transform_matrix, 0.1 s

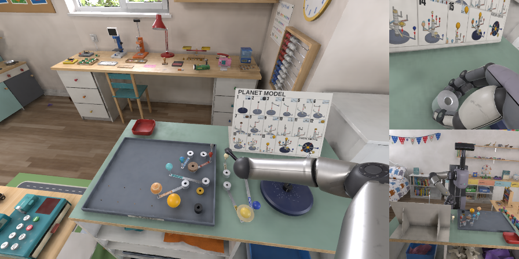R 544 -291 825, 36 10 -93, 26 -96 0, 22, tips 15 21 104, 20 56 105, 5 56 105, -8 36 47. Base. Head -8 41. Camera 135 -14 1438, 75 -10 -66, -14 -99 0
matrix: 0.896 0.264 0.357 0.544 0.245 -0.964 0.098 -0.291 0.370 -0.001 -0.929 0.825; gripper: 0.022; thumb: 0.015 0.021 0.104; index: 0.020 0.056 0.105; middle: 0.005 0.056 0.105; ring: -0.008 0.036 0.047
base: 0.000 0.000 0.000
head: -0.139 0.714

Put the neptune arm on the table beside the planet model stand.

matrix: 0.896 0.263 0.356 0.544 0.244 -0.965 0.098 -0.292 0.370 -0.001 -0.929 0.816; gripper: 0.008; thumb: 0.017 0.043 0.097; index: 0.019 0.045 0.102; middle: 0.005 0.046 0.101
